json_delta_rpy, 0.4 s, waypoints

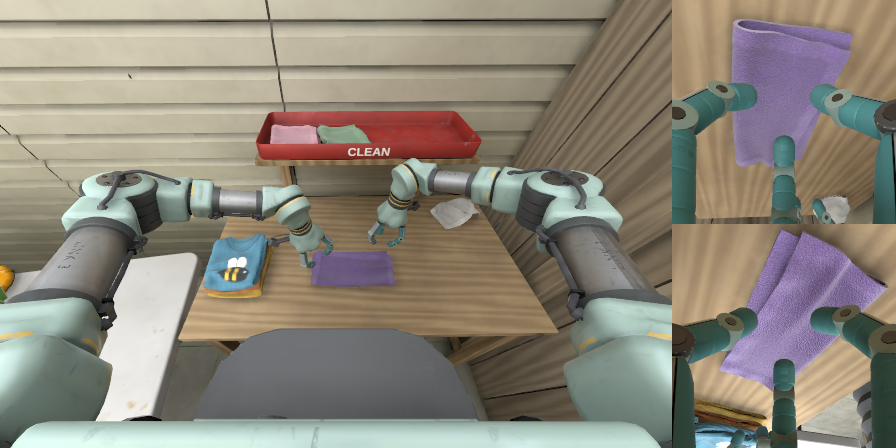R 562 -151 119, -6 16 -99, -100 4 6, 44, tips 0 -30 147, 26 15 147, -26 15 147. L 498 61 120, 10 -18 -98, 77 64 -4, 45, tips 0 30 146, 26 -15 147, -26 -15 147. Base. Head 0 48. Camera 106 0 700, 66 0 -75, 0 -100 0

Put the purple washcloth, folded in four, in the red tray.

{"right": {"position": {"x": 8.3, "y": 85.9, "z": -40.8}, "rotation": {"roll": -6.2, "pitch": -0.9, "yaw": 1.8}, "thumb": {"thumb_x": 0.0, "thumb_y": 0.5, "thumb_z": 0.0}, "index": {"index_x": -0.5, "index_y": -0.1, "index_z": -0.1}, "middle": {"middle_x": 0.3, "middle_y": 0.0, "middle_z": -0.1}}, "left": {"position": {"x": -37.7, "y": -107.6, "z": -41.8}, "rotation": {"roll": 6.6, "pitch": 1.6, "yaw": 15.4}, "thumb": {"thumb_x": 0.0, "thumb_y": 0.1, "thumb_z": 0.0}, "index": {"index_x": -0.5, "index_y": 0.1, "index_z": -0.1}, "middle": {"middle_x": 0.5, "middle_y": 0.1, "middle_z": -0.1}}, "base": {"forward": 0.0, "left": 0.2, "turn_left": 0.0}}
